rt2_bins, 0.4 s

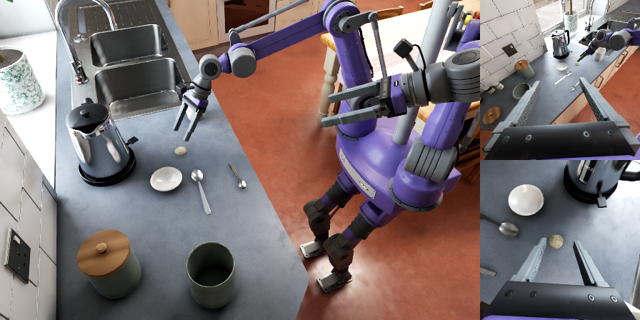R 622 -221 74, 54 18 -82, 33 -94 0, 56. L 356 185 399, 69 -52 -50, -63 -77 -7, 80. Camera 722 641 839, -23 -64 -73, -94 34 -1

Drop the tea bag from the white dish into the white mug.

0 132 137 119 129 128 124 78 128 128 128 128 128 128 0
